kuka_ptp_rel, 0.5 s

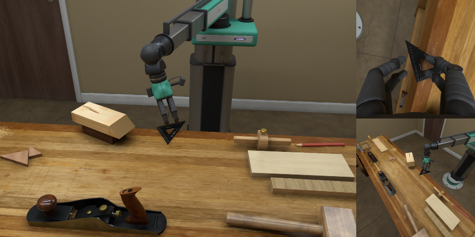R joints 17 151 163 17 -87 -34, 843 -172 31, 14 27 -95, 94 25 21, 40, tips 18 -28 147, 18 28 147, -18 28 147, -18 -28 147. Torso joints 816. Camera 1891 -58 685, -85 -7 -53, -8 100 0

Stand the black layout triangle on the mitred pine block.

PTP_REL {A1 -0.73, A2 -40.1, A3 -40.2, A4 -2.08, A5 17.80, A6 9.61}
SET_torso({t1 -1.3})
